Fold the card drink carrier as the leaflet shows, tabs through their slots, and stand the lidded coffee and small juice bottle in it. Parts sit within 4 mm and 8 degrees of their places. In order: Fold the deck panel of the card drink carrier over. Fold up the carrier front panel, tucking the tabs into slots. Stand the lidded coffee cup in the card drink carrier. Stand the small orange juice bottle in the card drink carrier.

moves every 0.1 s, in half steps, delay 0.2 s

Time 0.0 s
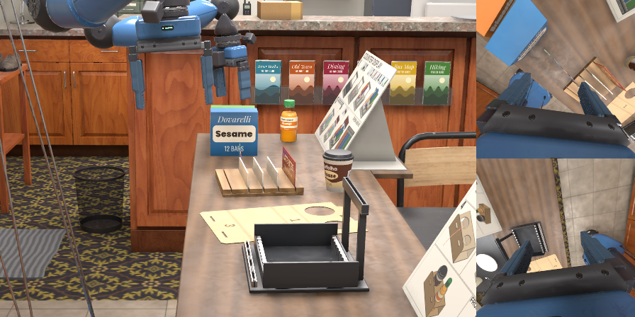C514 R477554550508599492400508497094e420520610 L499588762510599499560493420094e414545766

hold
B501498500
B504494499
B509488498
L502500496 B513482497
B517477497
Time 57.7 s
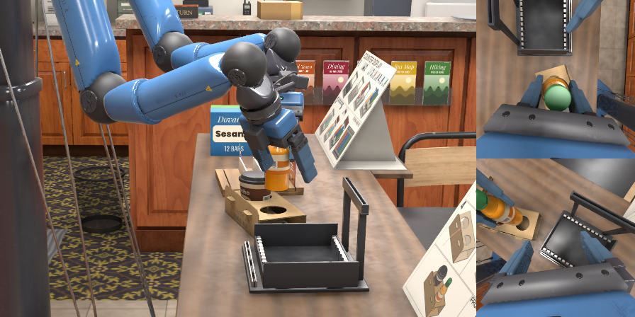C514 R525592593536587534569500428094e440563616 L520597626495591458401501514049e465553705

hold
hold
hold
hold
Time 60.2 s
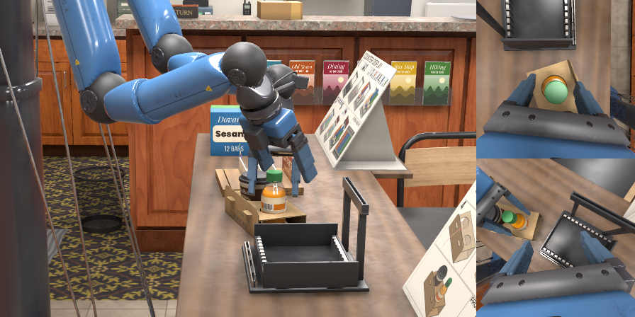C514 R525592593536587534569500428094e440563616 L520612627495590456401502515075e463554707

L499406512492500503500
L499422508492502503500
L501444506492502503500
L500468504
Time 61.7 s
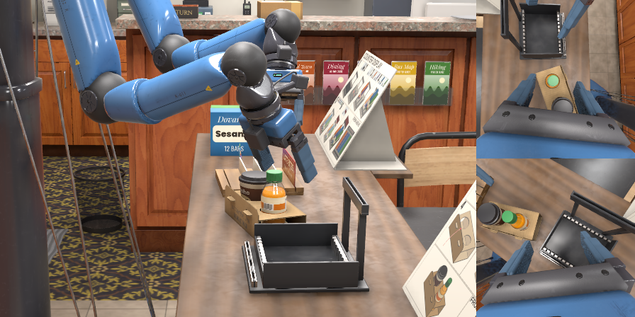C514 R525592593536587534569500428094e440563616 L520584631493587451401501515075e464555709

done
